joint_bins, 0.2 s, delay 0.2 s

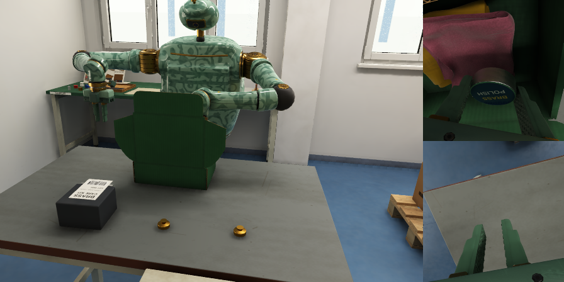R joints 94 86 -83 132 125 -110 82, 359 -363 932, 0 0 -100, 1 100 0, 22. L joints 85 27 -88 108 85 -95 86, 515 55 861, 35 -12 -93, 42 91 4, 54. Torso joints 264. Base. Camera 1506 299 1296, -93 -16 -34, -18 98 2

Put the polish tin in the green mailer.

128 128 128 128 128 128 128 51 121 126 126 122 118 134 124 102 128 128 128 128
